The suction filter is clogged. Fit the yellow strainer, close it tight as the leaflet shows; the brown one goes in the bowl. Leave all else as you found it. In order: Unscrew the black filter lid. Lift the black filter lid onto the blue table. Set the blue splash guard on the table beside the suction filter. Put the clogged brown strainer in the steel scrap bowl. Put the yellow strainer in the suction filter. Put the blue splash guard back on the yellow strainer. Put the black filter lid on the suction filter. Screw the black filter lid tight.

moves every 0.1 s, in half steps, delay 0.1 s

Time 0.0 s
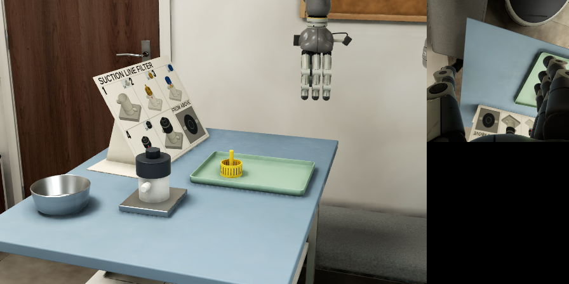C518 R575586656500600500490500400152t500408676i530590678m500590678r470590678e619437617

hold
B505500500
B517500500
B529500500
B532500500
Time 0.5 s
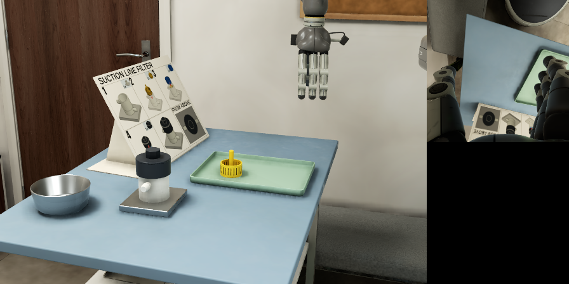C518 R571585656499600500490500401152t500408676i530590678m500590678r470590678e616437617

B523500500
hold
hold
hold
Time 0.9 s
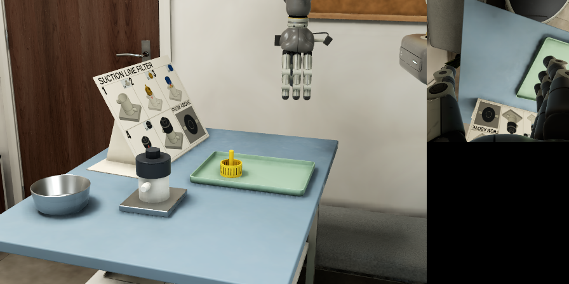C518 R562586657500600500490500400152t500408676i530590678m500590678r470590678e606437618

hold
hold
hold
hold
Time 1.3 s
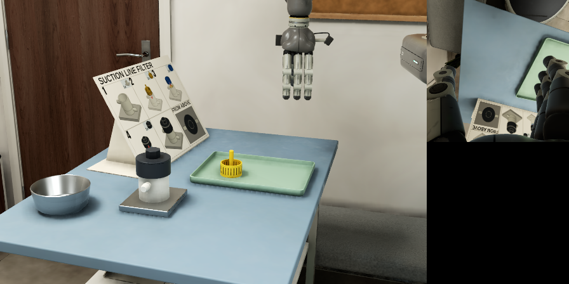C518 R562586657500600500490500400152t500408676i530590678m500590678r470590678e606437618

hold
hold
R487498488500502500500t500506500i500494500m500494500r500494500
R473494471500506500500t500512500i500488500m500488500r500488500
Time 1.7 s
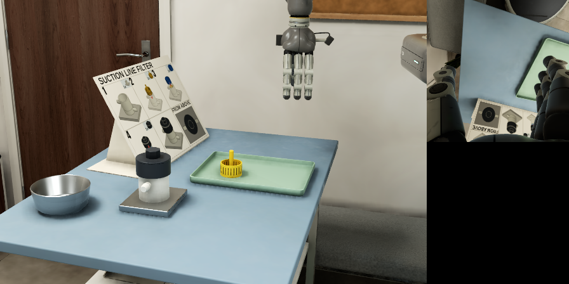C518 R562586657500600500490500401152t500408676i530590678m500590678r470590678e606437618

R454488452500518500500i500489500m500489500r500489500
R441486442500530500500t500503501i500501500m500501500r500501500
R438484437500546500500t500508502i500497501m500497501r500497501
R440486437500558500500t500501499i500497499m500497499r500497499
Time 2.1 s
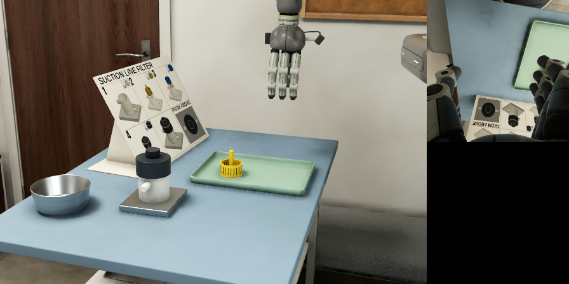C518 R552583646500600500472500404140t500418677i530581679m500581679r470581679e601435612

R443486441500566500500i500497499m500497499r500497499
R446486446500570500500t500499498i500502499m500502499r500502499
R449488449500572500500t500509501i500496501m500496501r500496501
R453490450500574500500t500501500i500499500m500499500r500499500
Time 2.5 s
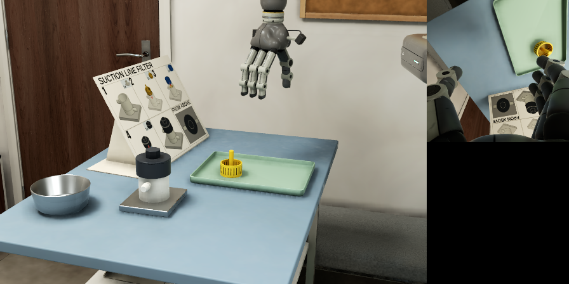C518 R539580633500600500428500431134t500420676i530578678m500578678r470578678e593434601

R456490453500576500500t500505502i500496501m500496501r500496501
R457492455500578500500t500497499i500501499m500501499r500501499
R459494456500580500500
R459494456500580500500
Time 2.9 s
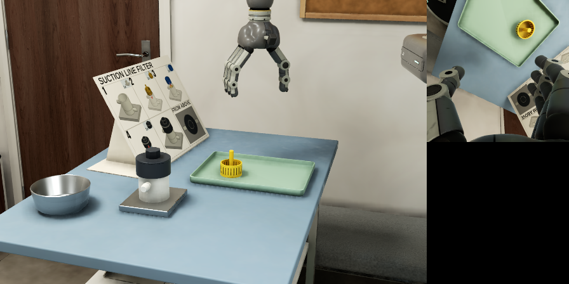C518 R530578622500600501401501485128t500424677i530575678m500575678r470575678e586434590

R460494458500580500500
R462494459500580500500
R462496459499580502500
R462496459499580502500
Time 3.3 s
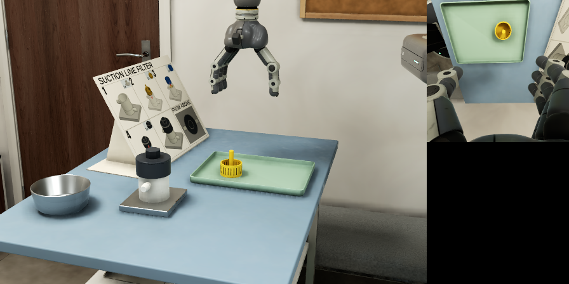C518 R521577612501600500411501546131t500422676i530577678m500577678r470577678e580436580

R462496459500580500500
R462498459500580500500
R462500459502580501500
R462500459502580501500
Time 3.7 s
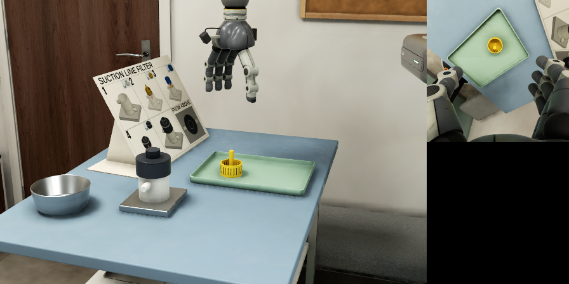C518 R513576603500600500456500590131t500422676i530577678m500577678r470577678e576439570

R462500459500582500500
R462502459500582500500
R460504458500580500500
R460504458499580502500e479532439
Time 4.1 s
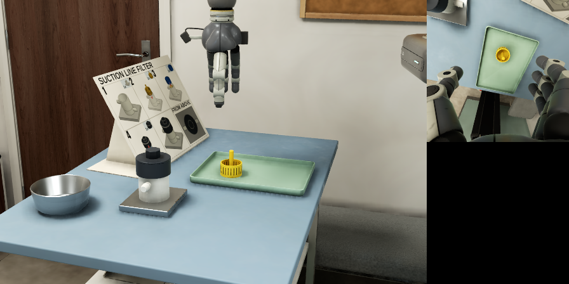C518 R504577594501600500518500598131t500422676i530577678m500577678r470577678e571444558

R461506457501580503500e479536439
R462506455502578501500
R459508456500578500500
R457510455500578500500
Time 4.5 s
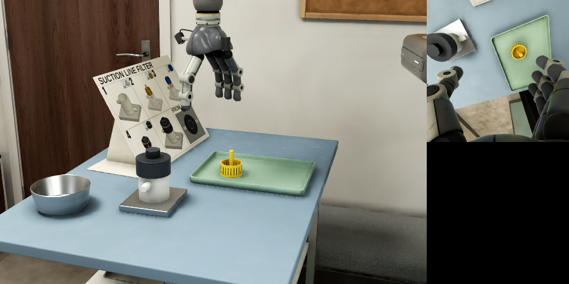C518 R496578584500600500572500569131t500422676i530577678m500577678r470577678e566451545

R456512453500576500500
R455514450502574501500
R451518447502572501500
R448522444499570502500
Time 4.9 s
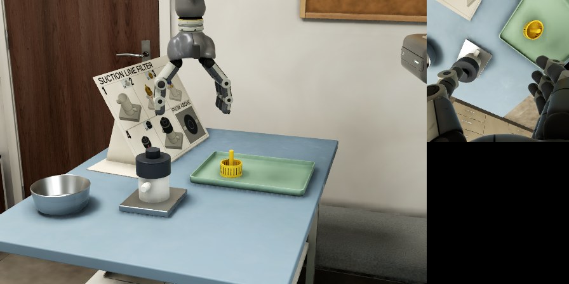C518 R486581573501600500599499517131t500422676i530577678m500577678r470577678e562463533

R447526442499564502500
R445528441499556502500
R447532442499542502500
R453530450499526502500
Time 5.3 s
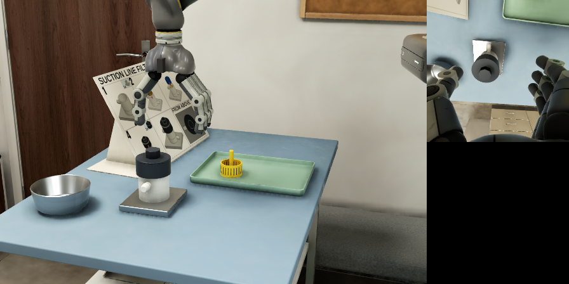C518 R474586559501600500595499470131t500422676i530577678m500577678r470577678e558478525

R465524464499514502500
R476518476
R489508488499500502500
R497502497
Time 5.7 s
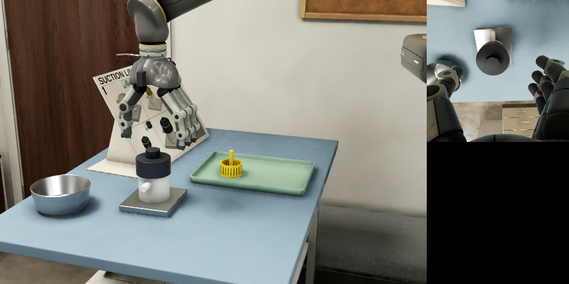C518 R467592551501600500592499461131t500422676i530577678m500577678r470577678e555488524

hold
hold
R499500502500500500500
hold
R499504504t500509500i500491500m500491500r500491500
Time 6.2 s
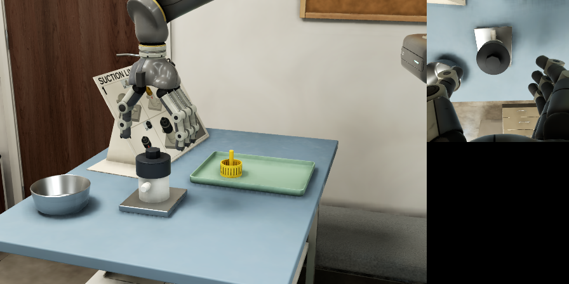C518 R467592551500600500592500461131t500422676i530577678m500577678r470577678e555488524

R495514511t500513500i500487500m500487500r500487500
R492528512i500487500m500487500r500487500
R495544511t500507500i500487500m500487500r500487500
R498550508t500504500i500487500m500487500r500487500
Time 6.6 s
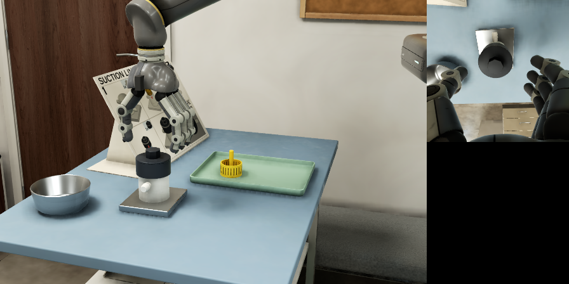C518 R466595553500600500592500461110t500432676i530565678m500565678r470565678e553491525

R497546503t500505500i500487500m500487500r500487500
R499538502t500507499i500487500m500487500r500487500
R499528502t500509500i500488501m500488501r500488501
R500516500t500510500i500488500m500488500r500488500
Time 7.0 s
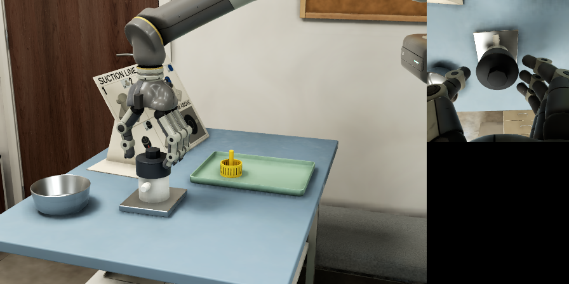C518 R465605554501600500592499461090t500437676i530550678m500550678r470550678e551497527

R500506500t500511500i500488500m500501500r500488500
Rt500511500i500495500r500495500
Rt500512500i500495500r500495500
Rt500504500i500498500m500495500r500497500
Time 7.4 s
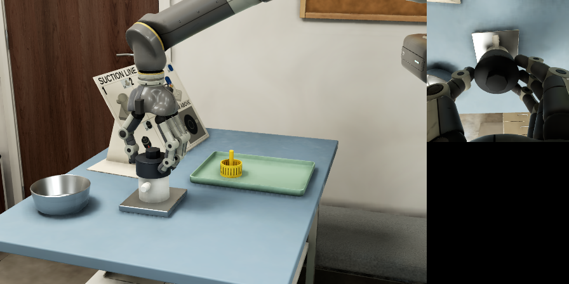C518 R465607554500600500592500461078t500447676i530538678m500549678r470538678e551498527

Rt500512498i500492498m500488499r500491498
Rt500522496i500486497m500484498r500486497
Rt500525496i500486497m500484498r500485497
Rt500527495i500485497m500483498r500484497
hold
Rr500485497
R499500502500492500500
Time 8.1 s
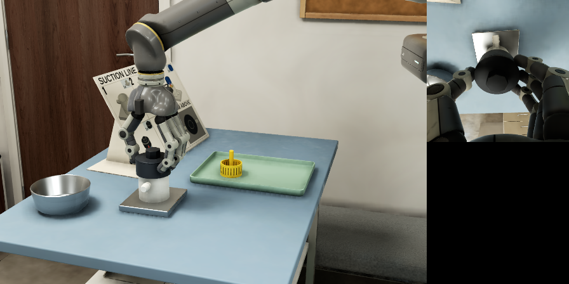C518 R465607554500600500592500461074t500449676i530536678m500547678r470537678e551498527

R499500502500480500500
R499500502500462500500
R499500502500442500500
R499500502500422500500
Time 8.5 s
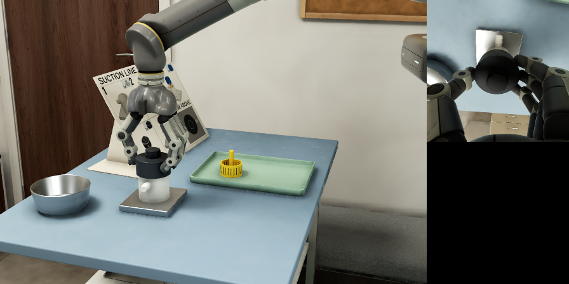C518 R465607554501600500598499481074t500449676i530536678m500547678r470537678e551497528

R499500502500404500500
R499500504499394502500
R497500503499392502500
R497500501500394500500
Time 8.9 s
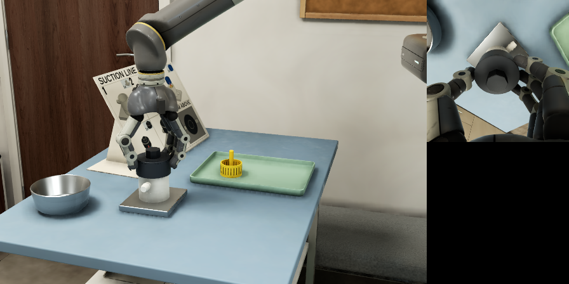C518 R465607554500600500585500553074t500449676i530536678m500547678r470537678e550492533

R497500501500394500500
R497500501500394500500
R497500501498394499500
R496500501498394499500
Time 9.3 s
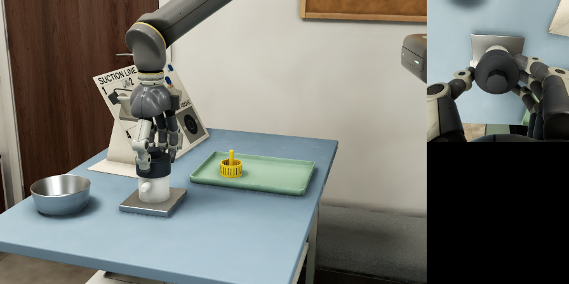C518 R465607555500600501518499598074t500449676i530536678m500547678r470537678e549488539

R496500501498394499500
R496500499500394500500e499490525
R496500499498394499500
R498500499498394499500
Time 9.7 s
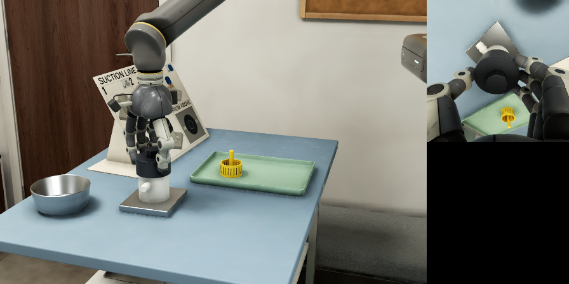C518 R464607554500600501440499580074t500449676i530536678m500546678r470536678e548485546

R498500499498394499500
R499500497498394499500
R499500497498394499500
R499500497498394499500
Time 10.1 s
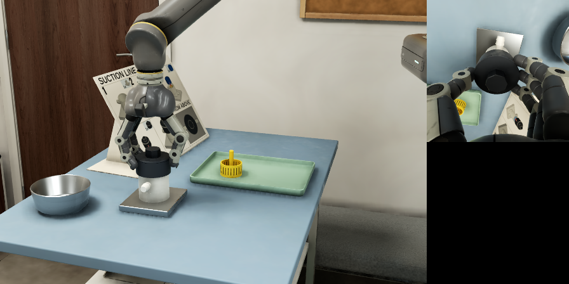C518 R464607554500600500400500510074t500448676i530535678m500546678r470536678e547483553

R501500498501394498500
R501500498501394498500
R501500498499394497500
R501500498499394497500
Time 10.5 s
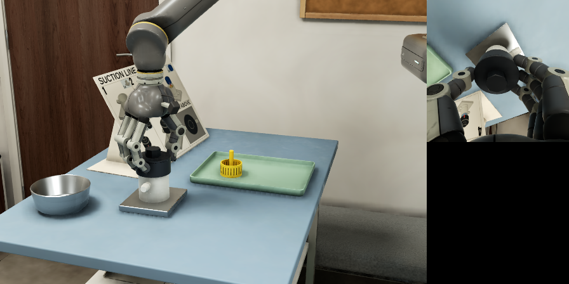C518 R464606554500600500426500433074t500448676i530535678m500546678r470536678e546482559

R503500499500394500500
R502500501500394500500
R502500501501394498500
R502500501501394498500
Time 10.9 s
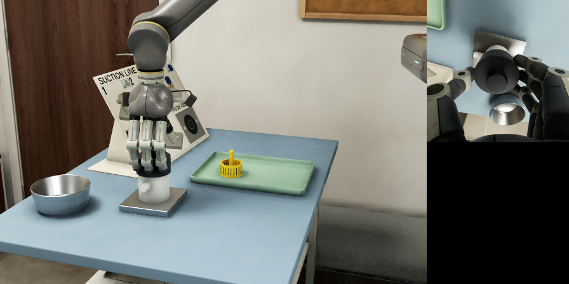C518 R465606554500600500499500400074t500448676i530535678m500546678r470536678e546482567

R502500501500394500500
R499500502500396500500
R499500502500398500500
R499500502500406500500
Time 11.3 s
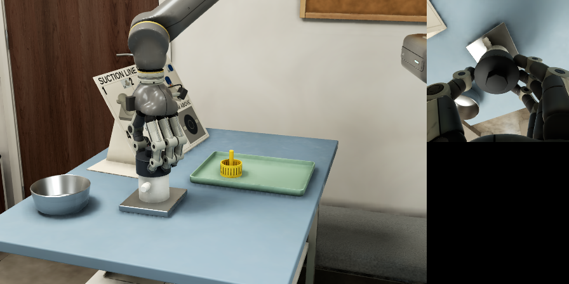C518 R465606554500600500572499431074t500448676i530536678m500546678r470536678e546484572

R499500502500420500500
R499500502500446500500
R499500502502476501500
hold
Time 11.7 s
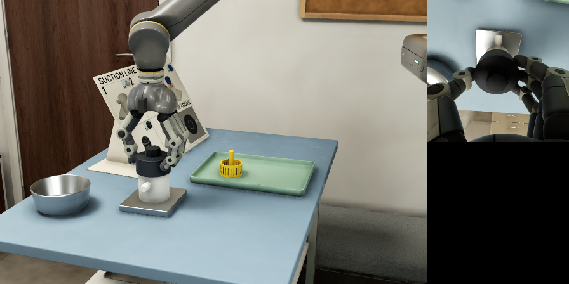C518 R465606554501600500597499476074t500448675i530536678m500546678r470536678e546485576

R498500499500500500500
hold
hold
R500498500t500515498i500493498m500491499r500492498
Rt500501500i500499500m500499500r500499500
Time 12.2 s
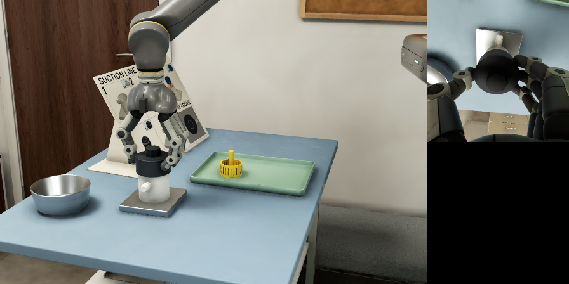C518 R465606554501600500597499478074t500448675i530536678m500546678r470536678e546485576

Rt500499500i500501500m500501500r500501500
R499500502499502502500t500498500i500502500m500502500r500502500
R497500501499506502500t500497500i500503500m500503500r500503500
R500500500500514500500t500493500i500511500m500507500r500510500
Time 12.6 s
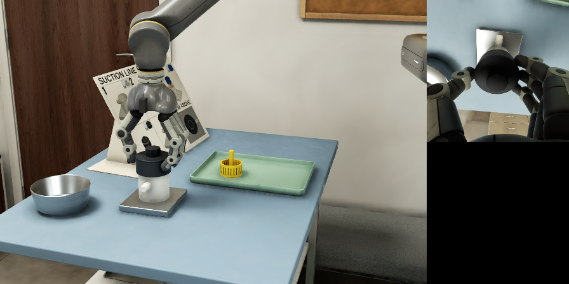C518 R465606554500600500597500477079t500446676i530538678m500548678r470539678e546485576

R501502498500530500500t500490500i500522500m500512500r500521500
R501500498500548500500t500494500i500519500m500508500r500518500
R501500498500568500500t500499500i500510500m500502500r500509500
R498500499500584500500t500502500i500501500
